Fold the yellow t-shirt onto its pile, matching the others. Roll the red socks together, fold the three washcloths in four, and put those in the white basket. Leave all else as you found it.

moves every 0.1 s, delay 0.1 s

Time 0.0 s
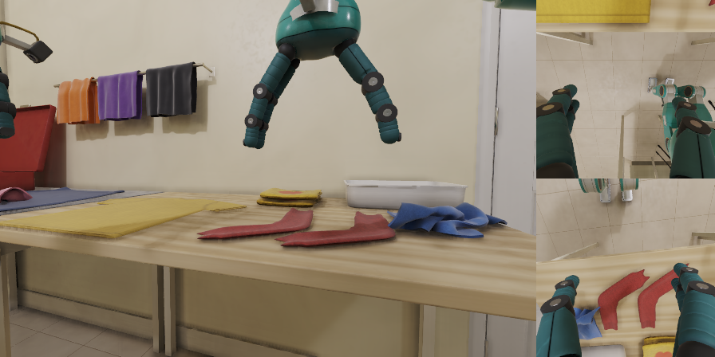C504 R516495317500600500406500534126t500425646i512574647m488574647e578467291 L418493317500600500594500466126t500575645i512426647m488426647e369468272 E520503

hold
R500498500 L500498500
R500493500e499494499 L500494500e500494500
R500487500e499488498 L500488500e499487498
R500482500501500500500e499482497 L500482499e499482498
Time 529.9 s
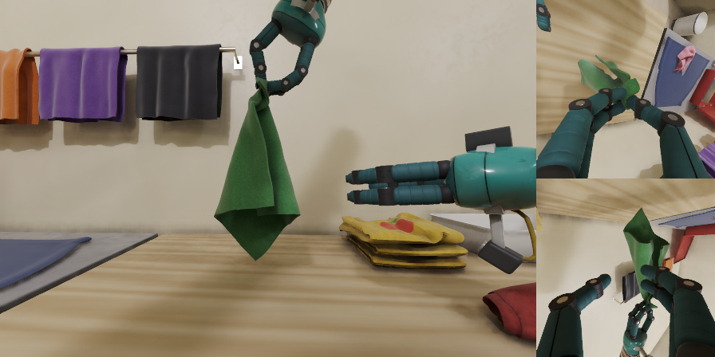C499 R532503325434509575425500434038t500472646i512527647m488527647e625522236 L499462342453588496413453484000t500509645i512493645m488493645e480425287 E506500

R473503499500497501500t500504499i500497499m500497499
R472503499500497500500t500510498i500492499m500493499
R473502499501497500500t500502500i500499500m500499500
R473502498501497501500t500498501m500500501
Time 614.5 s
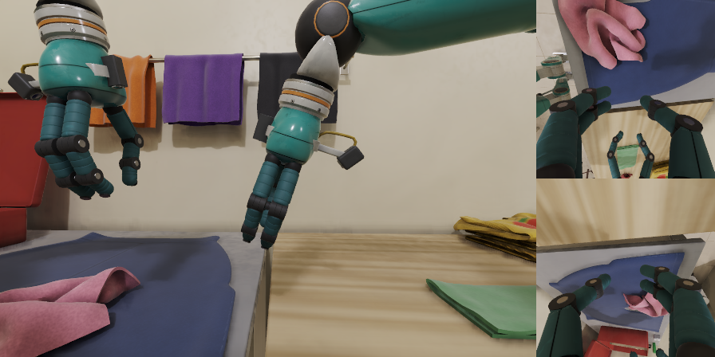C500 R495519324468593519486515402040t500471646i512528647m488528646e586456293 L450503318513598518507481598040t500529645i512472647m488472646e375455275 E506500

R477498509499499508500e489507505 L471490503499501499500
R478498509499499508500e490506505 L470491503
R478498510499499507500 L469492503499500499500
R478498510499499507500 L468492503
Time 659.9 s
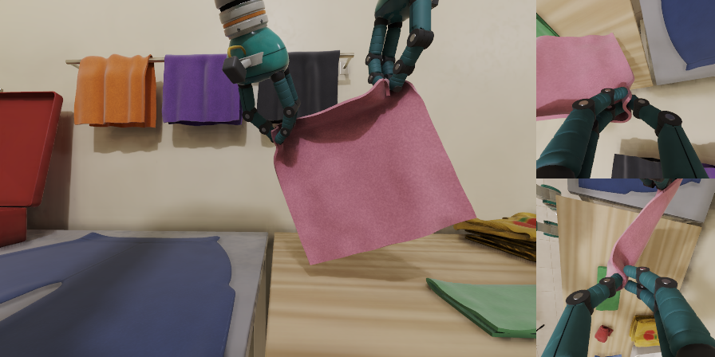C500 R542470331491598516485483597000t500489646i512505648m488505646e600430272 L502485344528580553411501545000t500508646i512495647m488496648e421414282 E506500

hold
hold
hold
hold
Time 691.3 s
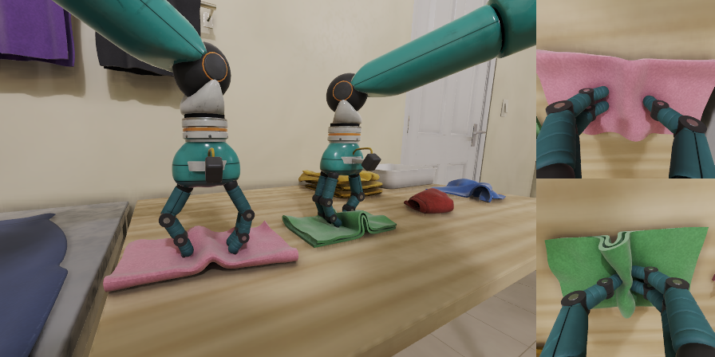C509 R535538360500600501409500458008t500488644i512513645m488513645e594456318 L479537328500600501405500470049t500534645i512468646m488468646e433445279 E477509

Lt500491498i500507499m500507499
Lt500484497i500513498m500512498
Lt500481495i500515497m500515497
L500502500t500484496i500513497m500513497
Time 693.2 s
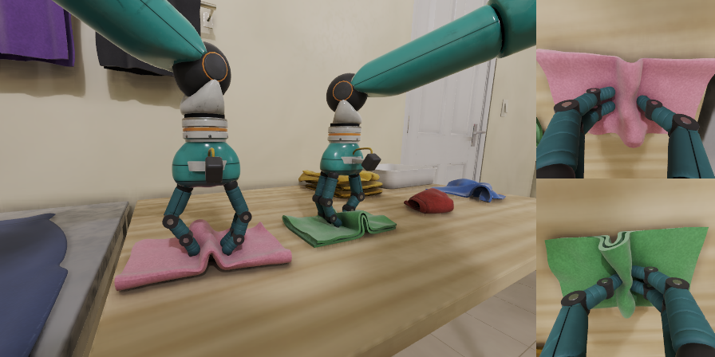C509 R535538360500600501409500458008t500488644i512513645m488513645e594456318 L479537328500600501405500470026t500522644i512479646m488479646e433446279 E477509

Lt500487496i500511497m500511497
Lt500491498i500508498m500509498
L500502501t500494499m500506499
Lt500496499i500505499m500505499
Lt500498500i500503500m500503500
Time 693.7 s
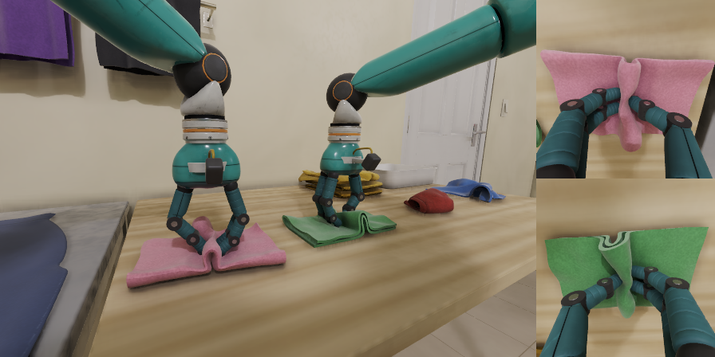C509 R535538360500600501409500458008t500488644i512513645m488513645e594456318 L479538328500600500405500470008t500512642i512487644m488487644e433446279 E477509

Lt500500501i500501501m500501501
L500503501t500498500i500503500m500503500
Lt500493498i500506499m500507498
L500503500t500490496i500509497m500509497
Lt500488496i500510497m500510497
Lt500488495m500510496
hold
L499502500i500510496m500511496
hold
hold
L500503500
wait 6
R501502500 L500501500
R501501500 L500500500
R501498500 L500498500t500488495
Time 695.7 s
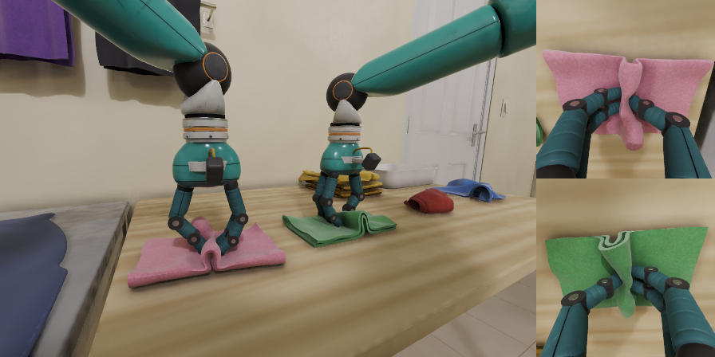C509 R535538360500600501409500458008t500488643i512513645m488513645e594456318 L479537328500600500405500470007t500512643i512488645m488488645e433446279 E477509

R501496500 L500495500
R501493500t500513495 L500492500
R500490500 L500490501
R500487500 L500488501
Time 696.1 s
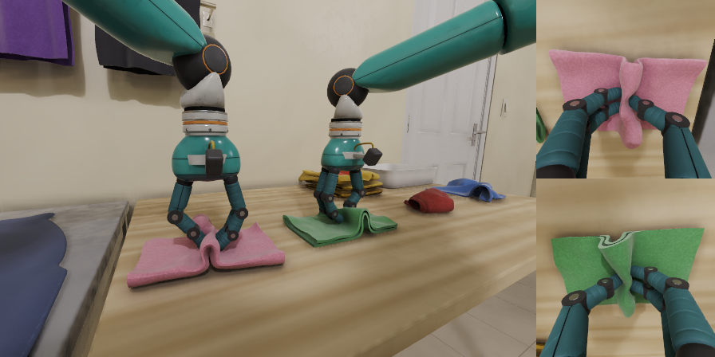C509 R536535359500600500409500459007t500488644i512513645m488512645e594455318 L479535328500600500405500470007t500512643i512488645m488488645e432445279 E477509

R500486500t500513494i500489496 L500487500
R500485500m500490496 L500485500
R500483500 L500484500e501490497
R500482500 L500484500e500491497
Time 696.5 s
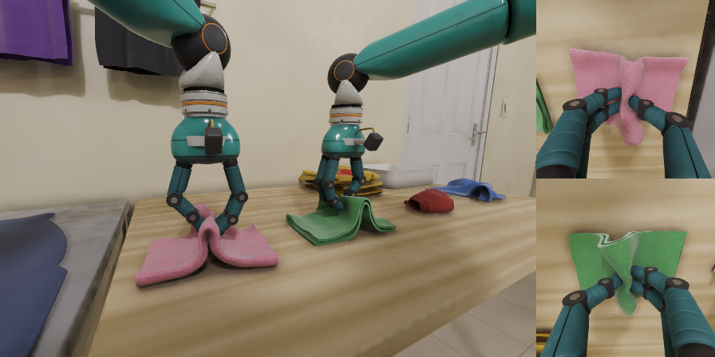C509 R536529359500600500409500458007t500488644i512513645m488512645e595453317 L479529328500600500405500470007t500512643i512488645m488488645e432442277 E477509

R500483500500499500500 L500483500e499491496
R499484500500498500500 L499484500500501500500e498492496
R498483500500498500500 L498484500500502500500e498492496
R498483499500497500500 L498485500500503500500e498492496
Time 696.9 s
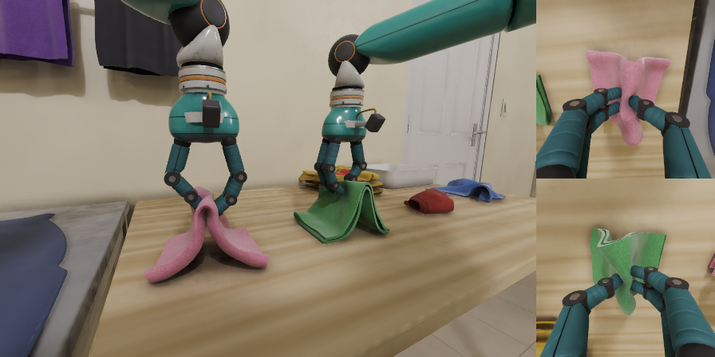C509 R535521360500600501410500457007t500488644i512513645m488512645e595451316 L478522328500600500404500471007t500512643i512488645m488488645e431438276 E477509

R497484499501497500500 L498485499500503500500
R496485499501497500500 L497485499500502500500
R495486498500497500500 L496486499501502500500
R494487498500497500500 L495487499501503500500
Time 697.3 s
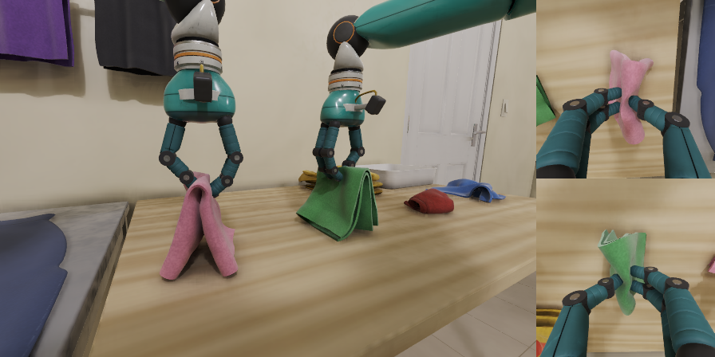C509 R535515360500600502411501454007t500488644i512513645m488512645e596450316 L478516329500600501403500475006t500512643i512488645m488488645e430435276 E477509

R494488498501497500500 L495488499500503501500
R495488498501497500500 L495489499500503501500
R495489499500497500500 L495489499501503500500
R494490499500497500500 L494489499501503500500
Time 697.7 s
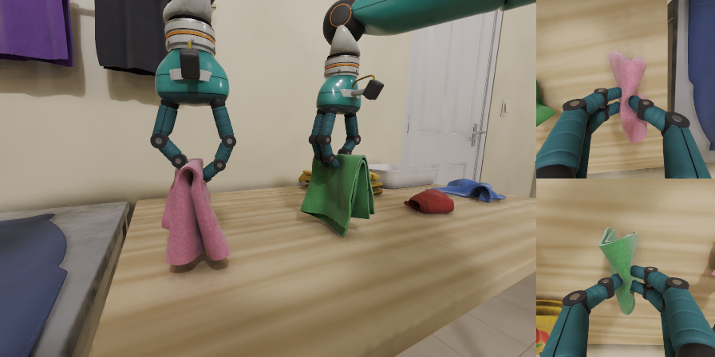C509 R533510359499600503414501450007t500488644i512513645m488512645e595448316 L476510329499600502402500479006t500512643i512488645m488489645e428433274 E477509

R494491498501496500500 L494490499500503501500
R494491498501495500500 L495491500500503501500e500493496
R494491499501495500500 L495491500501504501500
R494491499502496500500 L494492499501504501500
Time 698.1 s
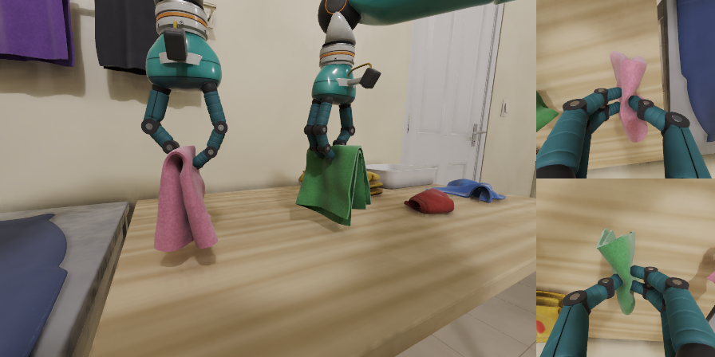C509 R530506359499600503417501444007t500488644i512513645m488512645e594447316 L473506329498600503401499484006t500512643i512488645m488489645e426430272 E477509

R494492498502496500500 L494492499501504501500
R493492498501495500500e496494500 L494491500501504501500
R493492498501495500500 L494491500501504501500i500511496
R493491499501495500500 L493492499501505500500
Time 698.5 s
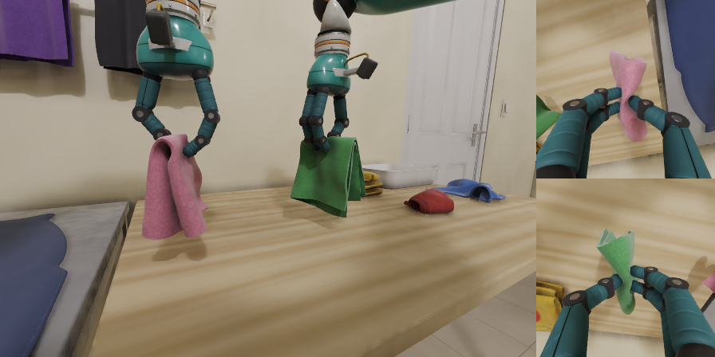C509 R527502358499600506421503439007t500488644i512513645m488512645e592445316 L471502329497600505401498490006t500512643i512488645m488489645e425428271 E477509

R493492498501495500500 L493493499501505500500
R492492498501495501500 L493493500501504501500
R492493498501495500500 L493492500501504501500
R492493499501496500500 L492492500501504501500
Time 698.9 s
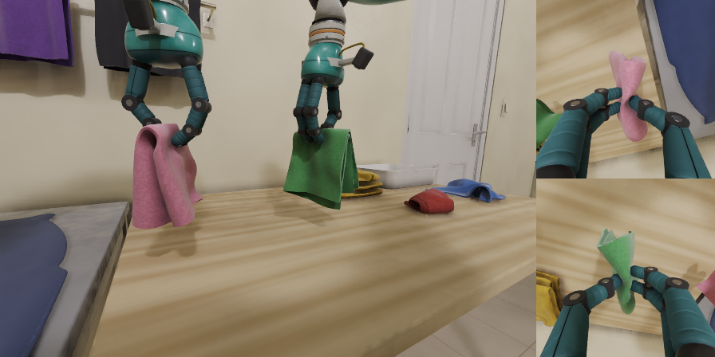C509 R524498358498600507426503433007t500489644i512513645m488512645e591444317 L468499329497600507400497497006t500512643i512488645m488489645e422427269 E477509

R491493499501496500500 L492493500501504501500
R491493498501495500500 L492493500501504501500
R491494498502495500500 L492493500501504501500
R491494498502496500500 L492494500501504501500
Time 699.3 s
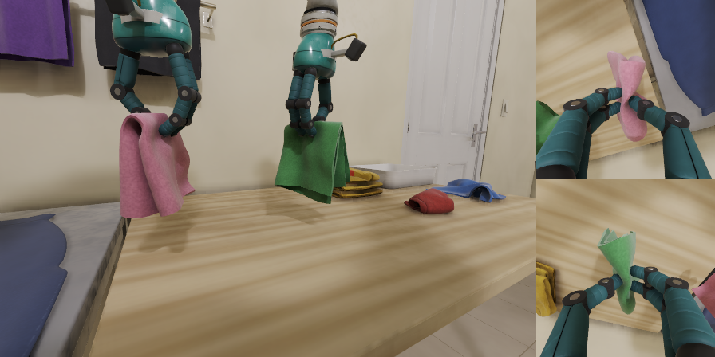C509 R520495357498600509431505428007t500489644i512513645m488512645e588443318 L464495329496600508400496503006t500512643i512488645m488489645e419426267 E477509

R490494498501495500500 L491494500501504501500
R490495498501495500500 L490494500501504501500
R490495498501496501500 L491495500501504501500e496496495
R490495498501495501500 L491496500501505501500e496496495
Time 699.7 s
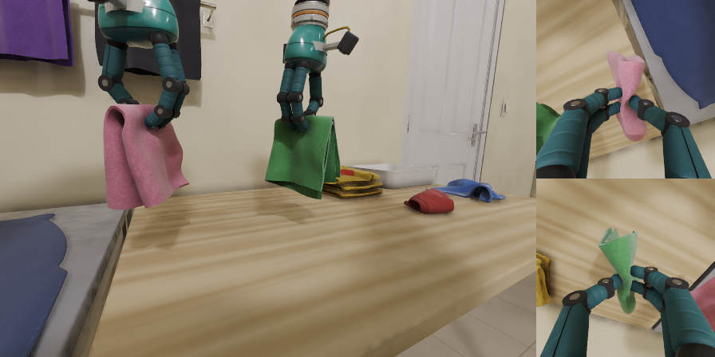C509 R515493356497599511436506424007t500489644i512513645m488512645e585442319 L460493329495599510401494509006t500512644i512488645m488489645e416425265 E477509

R490496498501495500500 L491496500501504501500
R491497498501496500500 L491497501501504501500
R491498499501496500500 L491497501500504501500
R492498499501496500500 L492497500500503501500
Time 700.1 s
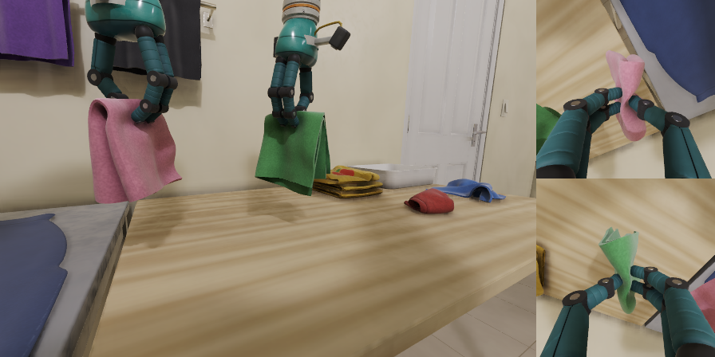C509 R511491355496599512441507420007t500489644i512513645m488512645e583441320 L456491329495599512401493515006t500512644i512488645m488489645e414424263 E477509

R492498499501497500500 L493498500501502501500
R493499499501498500500 L494499500501502500500m500510496
R495500499501498500500e496496500 L495499500501502500500
R496500499501498500500 L496499500500502500500
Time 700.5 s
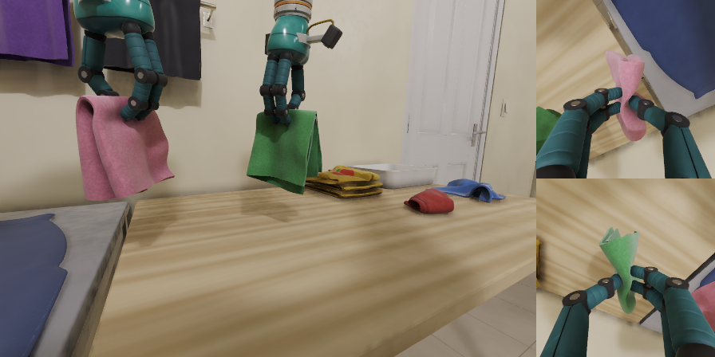C509 R508491355495599513445508417007t500489644i512513645m488512645e580440320 L453490329495599513402492518006t500512644i512488645m488489645e411424262 E477509

R496499498 L497499500500502501500
R498500499500499500500 L497500500
R499500500
R499500500500499500500
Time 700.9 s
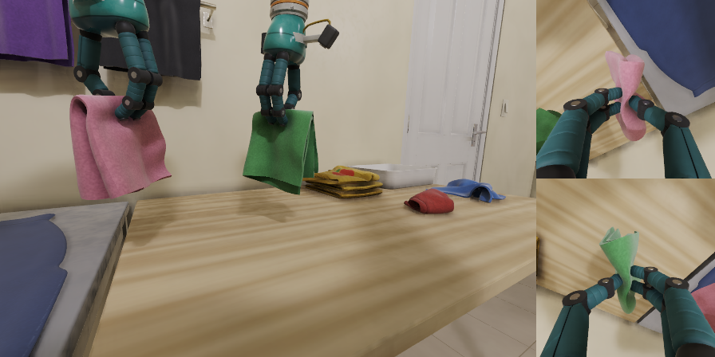C509 R507491355495599514446509416007t500489644i512513645m488512645e579440320 L452490329494599513402491520006t500512644i512489645m488489645e411424261 E477509

hold
hold
hold
hold
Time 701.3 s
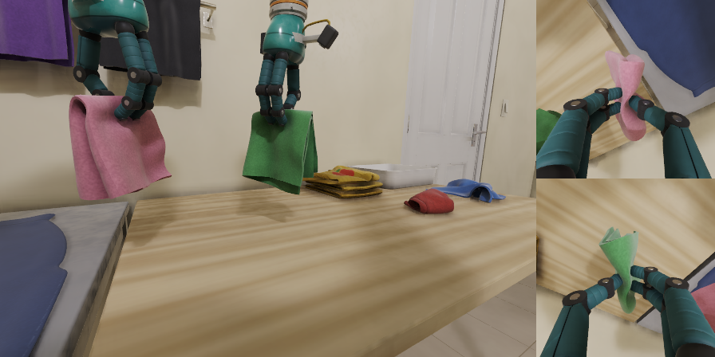C509 R506491355495599514446509416007t500489644i512513645m488512645e579440320 L452490329494599513402491520006t500512644i512489645m488489645e411424261 E477509

hold
hold
hold
hold
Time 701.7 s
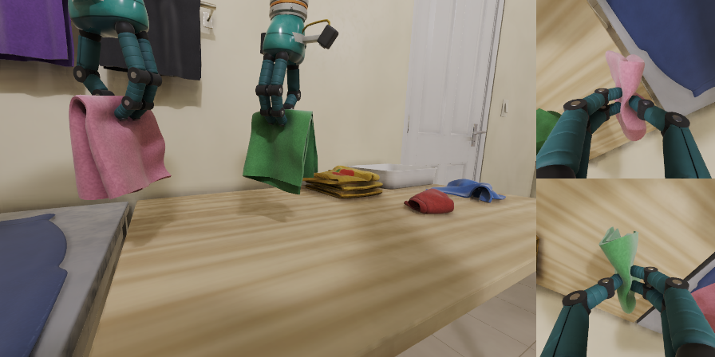C509 R506491355495599514446509416007t500489644i512513645m488512645e579440320 L452490329494599513402491520006t500512644i512489645m488489645e411424261 E477509

hold
hold
hold
hold
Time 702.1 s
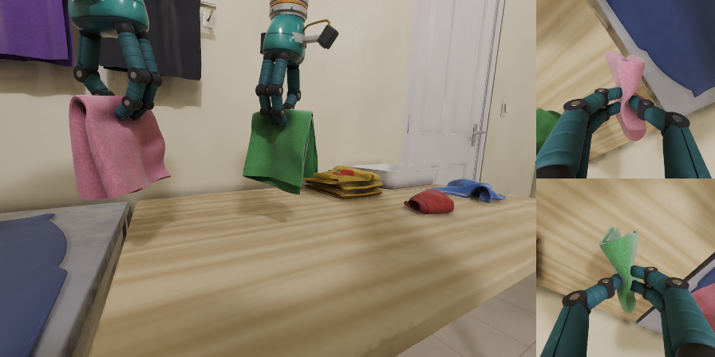C509 R506491355495599514446509416007t500489644i512513645m488512645e579440320 L452490329494599513402491520006t500512644i512489645m488489645e411424261 E477509

hold
hold
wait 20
B500499500
B500498500
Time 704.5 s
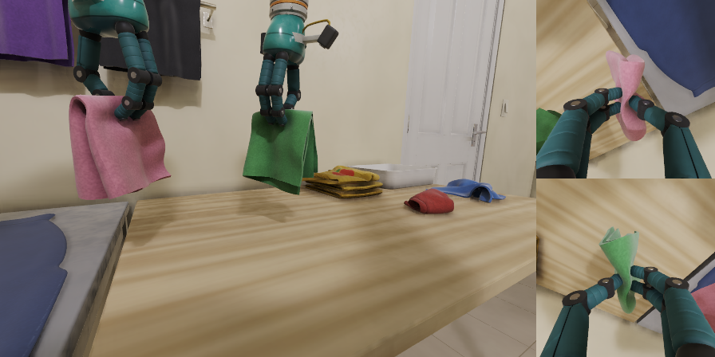C509 R506491355495599514446509416007t500489644i512513645m488512645e579440320 L452490329494599513402491520006t500512644i512489645m488489645e411424261 E477509

B500496500
B500494500
B500492500
B501491500
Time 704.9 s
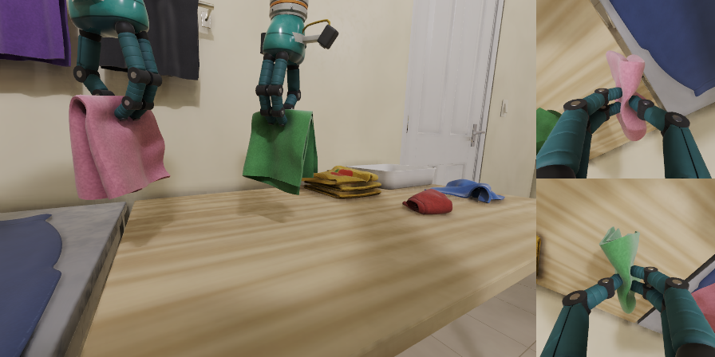C509 R507491355495599514446509416007t500489644i512513645m488512645e580440321 L453490329494599513402491520006t500512644i512489645m488489645e412424262 E477509

B501489500
B501487500
B500485500
B500484500
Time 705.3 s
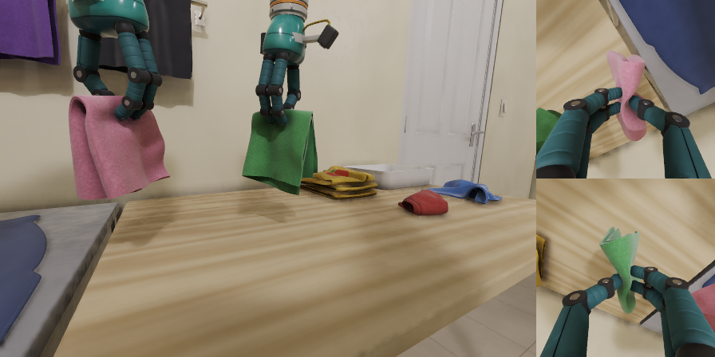C509 R503489353495599514446509416007t500489644i512513645m488512645e575439318 L448489327494599513402491520006t500512644i512489645m488489645e407423259 E477509

L500499500 B501482500
B501481500
B501479500
B501477500
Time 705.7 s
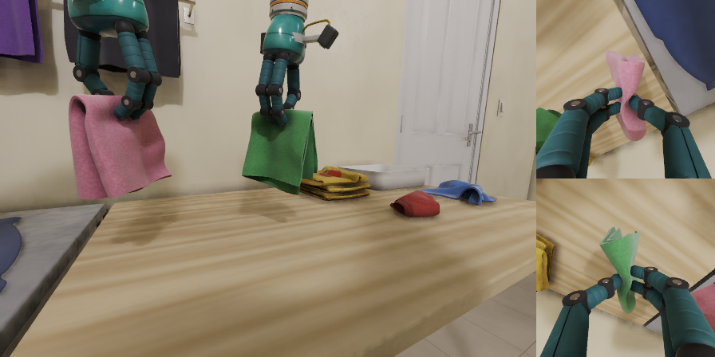C509 R505489354495599513447509415007t500489644i512513645m488512645e577438320 L450488328494599513402491519006t500512644i512489645m488489645e409422259 E477509

B501476500
B501475500
B501473500
B501471500
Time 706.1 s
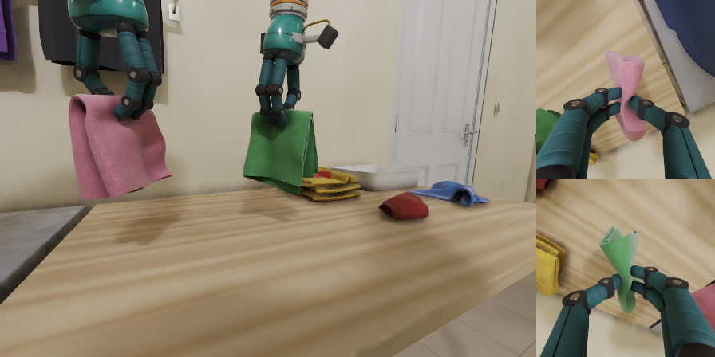C509 R504489356495599514447509416007t500489644i512513645m488512645e576438321 L450488330494599513402491519006t500512644i512489645m488489645e408422261 E477509

B501470500
B501469500
B501468500
B501467500
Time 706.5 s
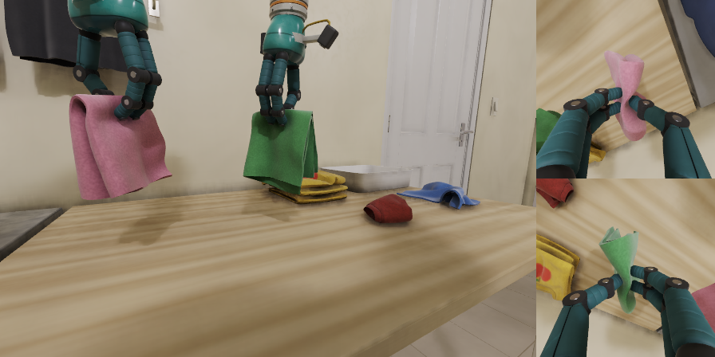C508 R510489356495599514445509417007t500489644i512513645m488512645e582438321 L455488331494599513403491521006t500512644i512489645m488489645e413422264 E477509

B502466500
B502465500
B501464500
B501464500
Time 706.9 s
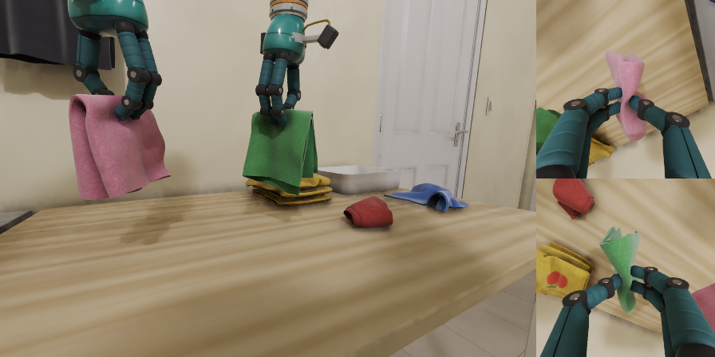C508 R507491353495599513447509416007t500489644i512513645m488512645e578440318 L452491327494599513402491520006t500512644i512489645m488489645e410424258 E477509

B501463500
B502462499
B502461499
B502461500
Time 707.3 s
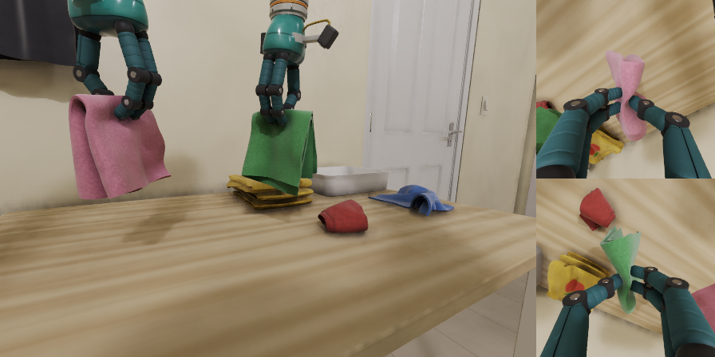C508 R510491358495599513448509415007t500489644i512513645m488512645e582440324 L456490331494599513402491518006t500512644i512489645m488489645e415424262 E477509

B501461500
B501460500
B502460500
B502460500
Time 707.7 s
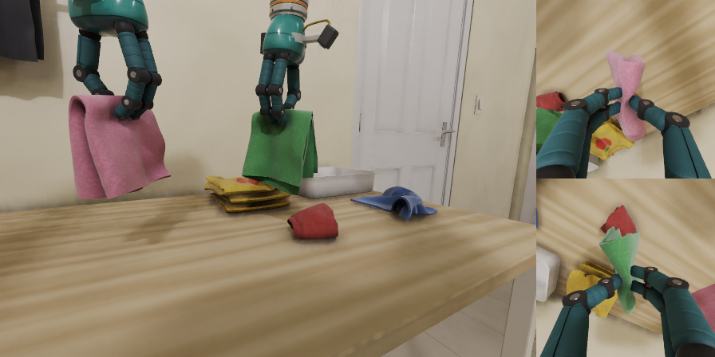C509 R509490355495599514447509416007t500489644i512513645m488512645e580439321 L454489329494599513402491519006t500512644i512489645m488489645e412423261 E477509

B502459500
L500500500 B501459500
B501460500
B502460500
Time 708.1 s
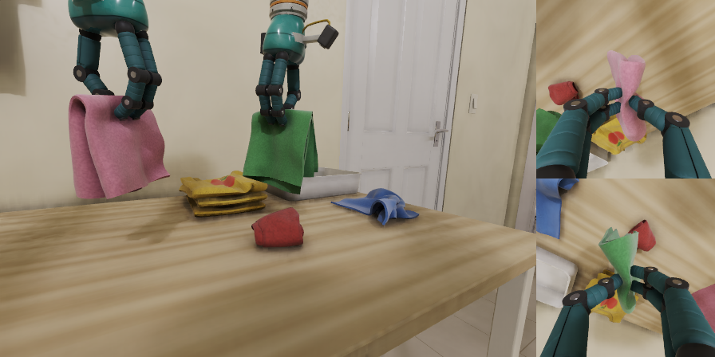C509 R506485356495599513447509416007t500489644i512513645m488512645e579435322 L451485330494599513402491519006t500512644i512489645m488489645e411419262 E477509

B502460500
B502460500
B501461500
B501462500
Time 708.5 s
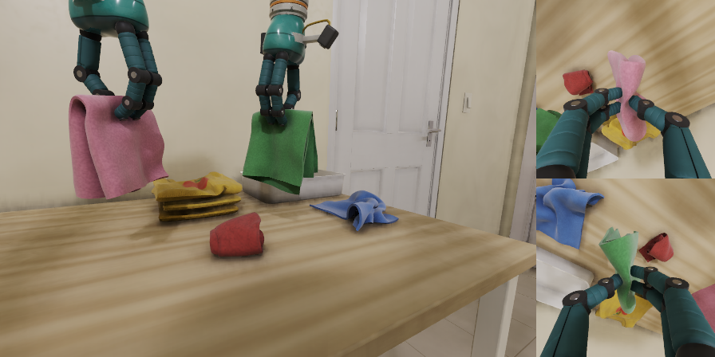C508 R509488356495599514446509416007t500489644i512513645m488512645e579438321 L454488331494599513403491521006t500512644i512489645m488489645e411421263 E477509

B501462500
B502463500
B502464500
B502464500
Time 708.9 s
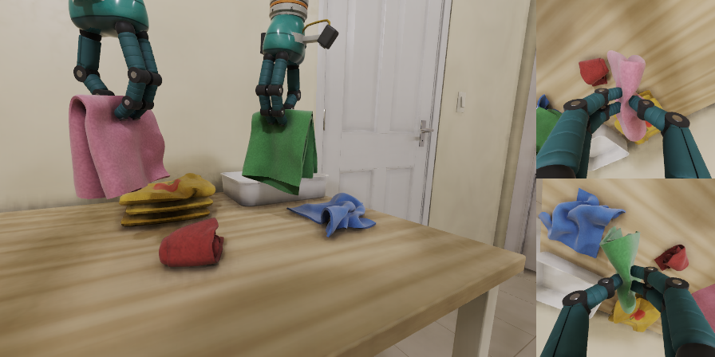C509 R509491354495599514446509416007t500489644i512513645m488512645e580440319 L455490329494599513402491520006t500512644i512489645m488489645e412424260 E477509

B501465500
B501466500
B501467500
B501468500
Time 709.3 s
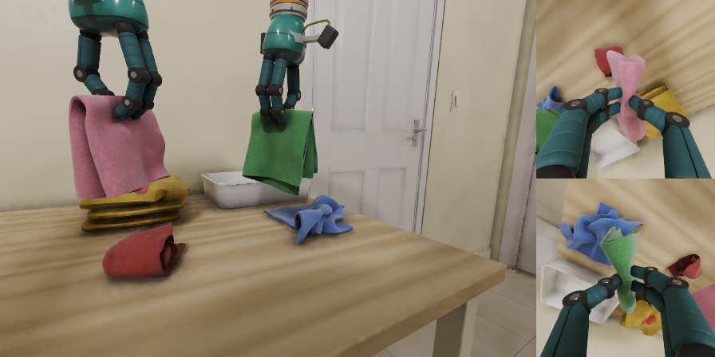C509 R512491352495599513447509416007t500489644i512513645m488512645e583440318 L457490327494599513402491519006t500512644i512489645m488489645e415424258 E477509

B501469500
B501471500
B501472500
B501473500
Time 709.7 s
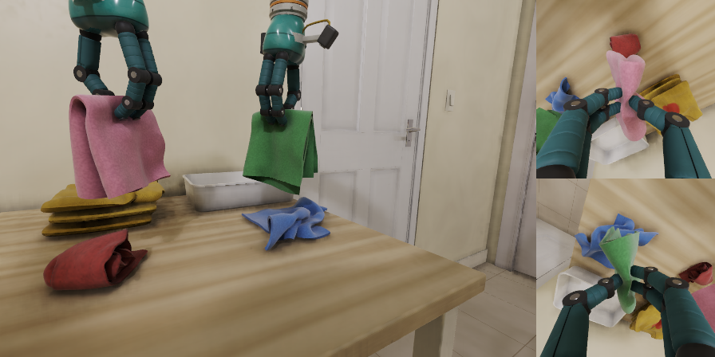C508 R508489352495599513446509416007t500489644i512513645m488512645e579438317 L453488327494599513402491520006t500512644i512489645m488489645e411422258 E477509

B501475500
B501476500
B501477500
B501479500
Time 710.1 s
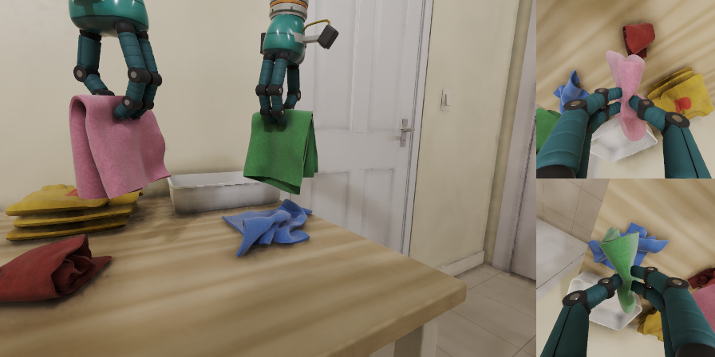C509 R503490353495599513447509415007t500489644i512513645m488512645e575439319 L449489327494599513402491519006t500512644i512489645m488489645e408423258 E477509

B501481500
B501483500
B501484500
B501486500
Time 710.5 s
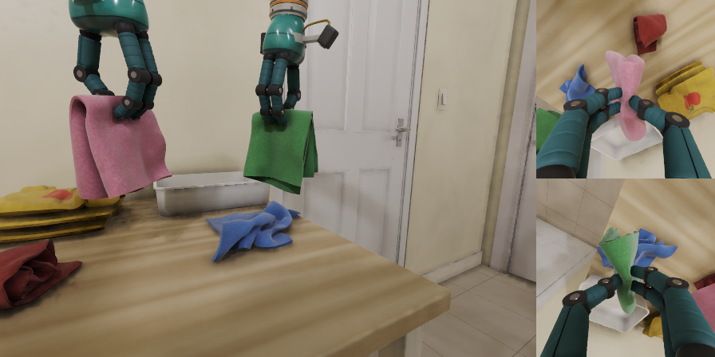C508 R508488357495599513448509415007t500489644i512513645m488512645e581438323 L454488331494599513402491518006t500512644i512489645m488489645e414422262 E477509

B500487500
B500489499
B500491500
B500493500
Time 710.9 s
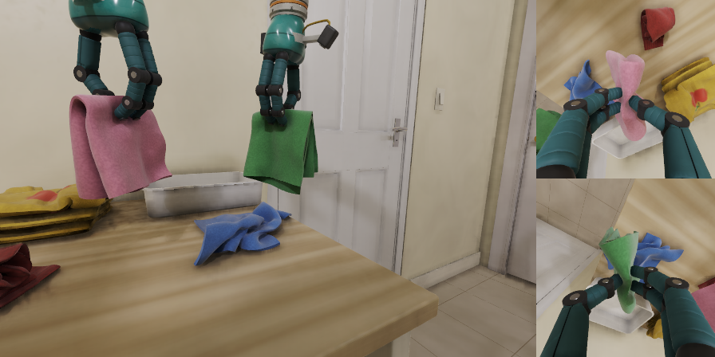C509 R506490355495599514445509417007t500489644i512513645m488512645e578439320 L451489330494599513403491521006t500512644i512489645m488489645e409423262 E477509

B500494500
hold
B501498500
B503497500
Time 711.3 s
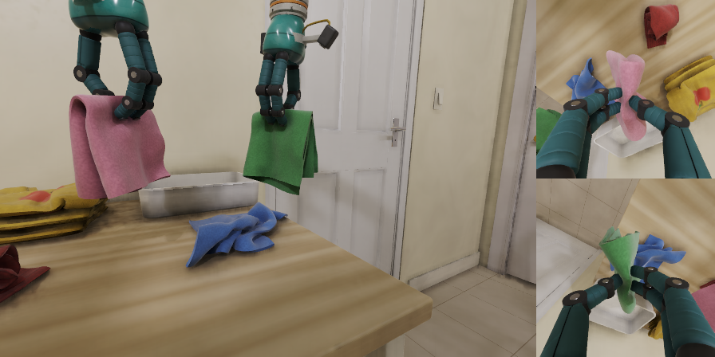C509 R505484354495599513446509416007t500489644i512513645m488512645e578434319 L451484328494599513402491520006t500512644i512489645m488489645e409417261 E477509

B508492500
B512487500
B512487500
hold
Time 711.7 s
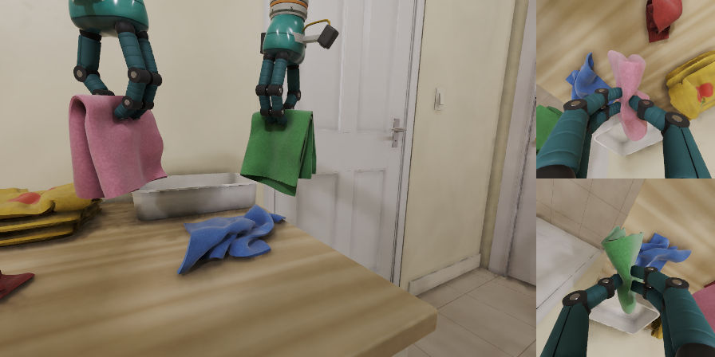C509 R509488354495599514447509415007t500489644i512513645m488512645e582437320 L455488329494599513402491519006t500512644i512489645m488489645e415421259 E477508

hold
B500500500
hold
B502498500
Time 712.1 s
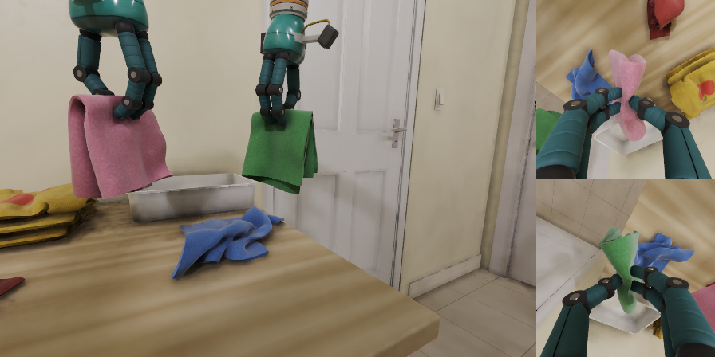C508 R501487356495599514448509415007t500489644i512513645m488512645e575437323 L447487330494599513402492519006t500512644i512489645m488489645e408421262 E477508

B503496500
B504496500
B504496500
B505495500
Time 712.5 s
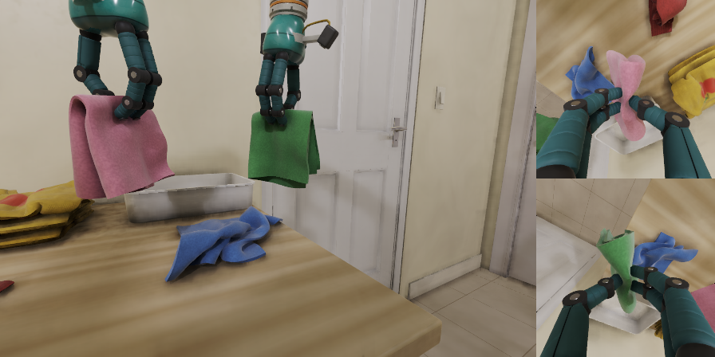C508 R505489353495599514446509416007t500489644i512513645m488512645e578438319 L451488328494599513402491520006t500512644i512489645m488489645e410422260 E477509

B505495500
B505494500
B506494500
B506494500
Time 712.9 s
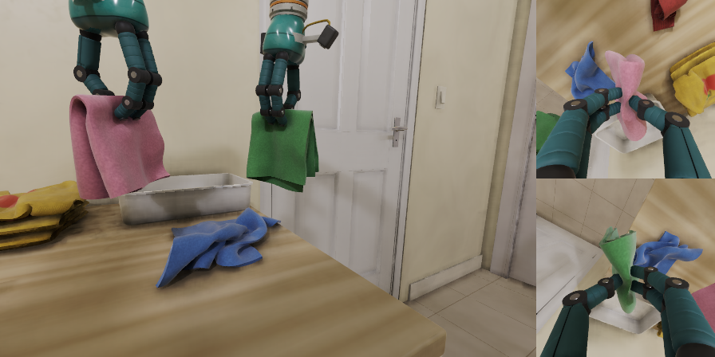C509 R506489354495599514447509416007t500489644i512513645m488512645e579438320 L451489328494599513402491519006t500512644i512489645m488489645e411422260 E477509

B507493500
B507493500
B507493500
B507492500
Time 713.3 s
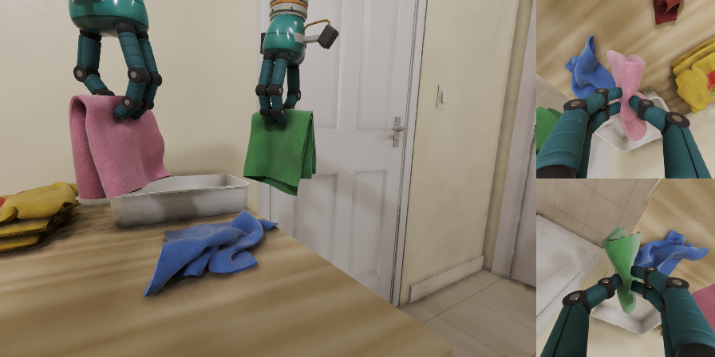C509 R506490354495599513447509416007t500489644i512513645m488512645e578439319 L451489328494599513402491520006t500512644i512489645m488489645e410423260 E477509

B507492500
B507492500
B507492500
B508493500
